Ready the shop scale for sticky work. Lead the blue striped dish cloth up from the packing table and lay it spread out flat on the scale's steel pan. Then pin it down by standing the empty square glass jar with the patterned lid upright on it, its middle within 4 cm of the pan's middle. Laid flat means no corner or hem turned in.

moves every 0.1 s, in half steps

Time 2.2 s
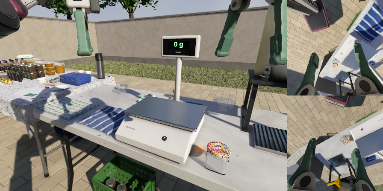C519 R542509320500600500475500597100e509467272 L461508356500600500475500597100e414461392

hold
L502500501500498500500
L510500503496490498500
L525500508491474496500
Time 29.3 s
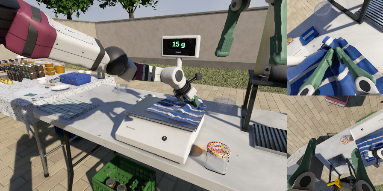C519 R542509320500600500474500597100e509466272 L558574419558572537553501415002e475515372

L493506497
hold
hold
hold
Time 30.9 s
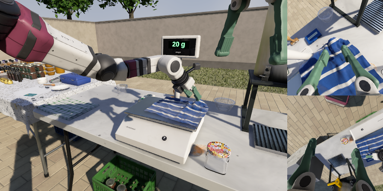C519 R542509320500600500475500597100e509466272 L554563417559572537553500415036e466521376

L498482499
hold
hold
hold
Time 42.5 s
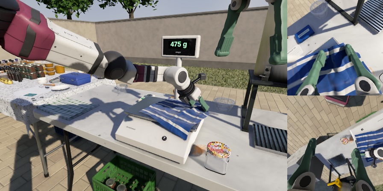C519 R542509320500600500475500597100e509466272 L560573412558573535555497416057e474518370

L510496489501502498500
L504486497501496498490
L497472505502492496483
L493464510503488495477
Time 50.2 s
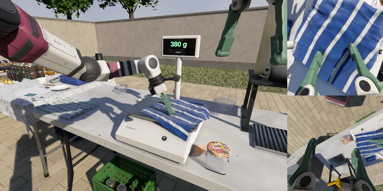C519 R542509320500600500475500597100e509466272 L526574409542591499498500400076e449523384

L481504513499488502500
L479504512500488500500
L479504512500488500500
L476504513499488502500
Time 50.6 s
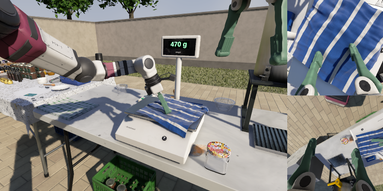C519 R542509320500600500475500597100e509466272 L522574412542591502506500400076e445524385

L478504514499488502500
L478504514500486500500
L478504514500486500500
L478504514500488500500
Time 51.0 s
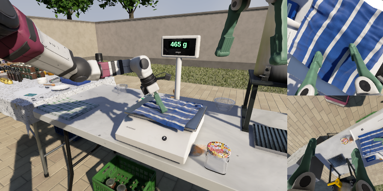C519 R542509320500600500474500597100e508466272 L517574415542591507516500401076e440523386

L479504512500488500500
L481504513499490502500
L484502510499492502500
L490492506500494500500
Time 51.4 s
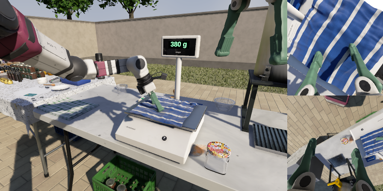C519 R542509320500600500474500597100e508466272 L513574417541591510523500403076e436523387

L496478503
L500458500
L501448498
L501454498
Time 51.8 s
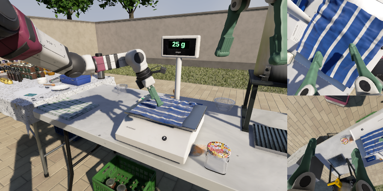C519 R542509320500600500474500597100e509466272 L512566417541591510524500403076e435519389

L500468500
L500484500
L500496500
hold
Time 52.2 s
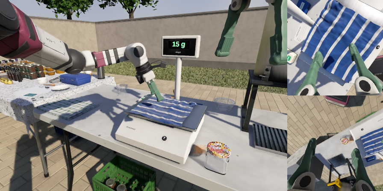C519 R542509320500600500475500597100e509466272 L513562417541591510524500403076e434517390

hold
L506498487500504500524
L516498472499510502500
L531496450499518502500
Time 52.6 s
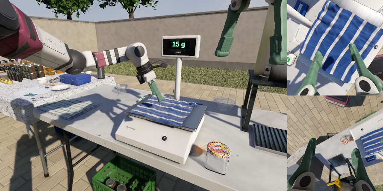C519 R542509320500600500475500597100e509466272 L514562414541591508521500402076e436518390

L542494431499526502500
L547492421499530502500
L549492417498532504500
L549494417498532504500
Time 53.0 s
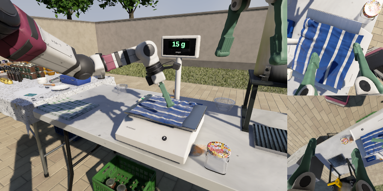C519 R542509320500600500475500597100e509466272 L524560398540592499499499400100e445522386

L551498418499532502500
L551500418499530502500
L552502420499530502500
L552504420500530500500
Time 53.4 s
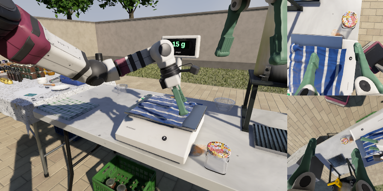C519 R542509320500600500475500597100e509466272 L535561380537592490475499403100e458525378

L552506419502530501500
L550508424502530501500
L546508431502526501500
L534504448500520500500
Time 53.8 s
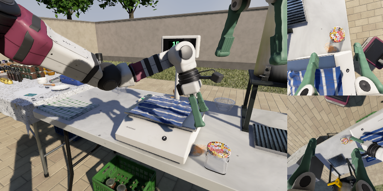C519 R542509320500600500475500597100e508466272 L547562363533593483455500411100e471526367

L521502466500512500500
L510500485
hold
L499500502500500500500
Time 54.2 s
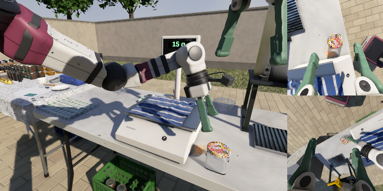C519 R542509320500600500474500597100e509466272 L550563359532593481450500414100e474525364

hold
hold
L501512498
L504526497
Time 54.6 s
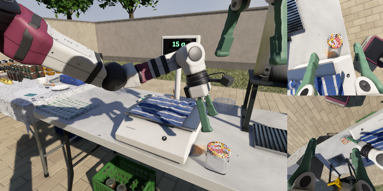C519 R542509320500600500474500597100e509466272 L550564359532593481450500414100e474526364

L507550495
L512570493
L512576493
L512572494
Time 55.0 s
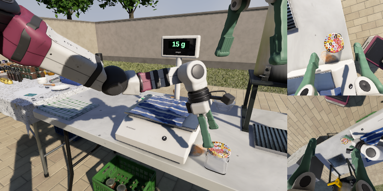C519 R542509320500600500475500597100e509466272 L552578357531593481450500414100e475528360

L509558495
L504544495
L504538497
L503534499
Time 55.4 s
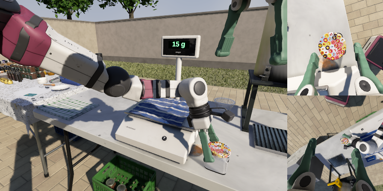C519 R542509320500600500475500597100e509466272 L553588356531593481450500414100e478527357

L503530499
L504524497
L501514498
hold
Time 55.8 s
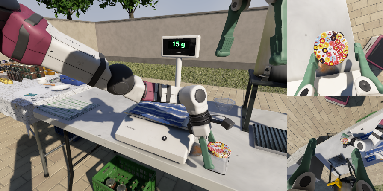C519 R542509320500600500475500597100e509466272 L554594356532593481450500414100e480525355

L500500500
L500500500500500500462
hold
hold
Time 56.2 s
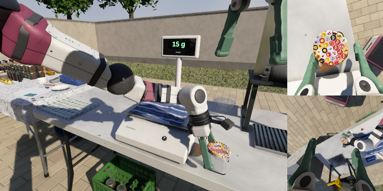C519 R542509320500600500474500597100e509466272 L554594356532593481450500414098e480525355

hold
hold
hold
hold
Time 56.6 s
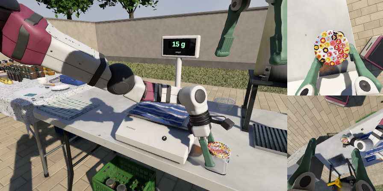C519 R542509320500600500474500597100e509466272 L554594356532593481450500414068e480525355

hold
hold
hold
L499482502
L498462504
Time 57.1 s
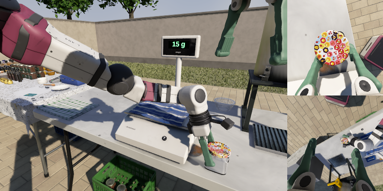C519 R542509320500600500475500597100e509466272 L554593356532593481450500414068e480526356

L497438505
L495420506
L495410506
L494412508499498502500
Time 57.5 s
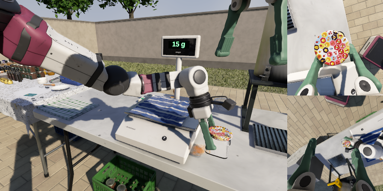C519 R542509320500600500474500597100e509466272 L553577358532593482450500414068e476527360

L489418519
L479430534
L465458559500500500500
L452484581500498500500
